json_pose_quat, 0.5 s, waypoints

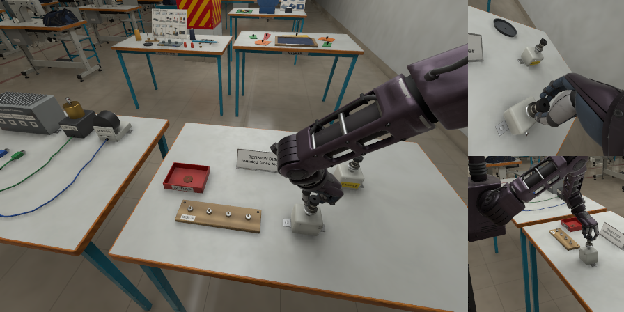R 459 -162 120, 0 0 -100, 38 -93 0, 26, tips 11 19 104, 21 58 106, 6 57 105, -8 36 47, -18 35 43. Base. Camera 135 6 540, 74 7 -67, 9 -100 0
{"arm": {"position": [0.459, -0.162, 0.120], "rotation": [0.001, -0.981, -0.192, 0.000], "gripper": 0.026, "thumb": [0.011, 0.019, 0.104], "index": [0.021, 0.058, 0.106], "middle": [0.006, 0.057, 0.105], "ring": [-0.008, 0.036, 0.047], "little": [-0.018, 0.035, 0.043]}, "base": [0.000, 0.000, 0.000]}

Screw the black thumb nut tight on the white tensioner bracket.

{"arm": {"position": [0.458, -0.161, 0.120], "rotation": [0.003, -0.722, -0.692, 0.003], "gripper": 0.031, "thumb": [0.012, 0.018, 0.104], "index": [0.020, 0.061, 0.106], "middle": [0.006, 0.061, 0.105], "ring": [-0.008, 0.034, 0.053], "little": [-0.018, 0.033, 0.047]}}
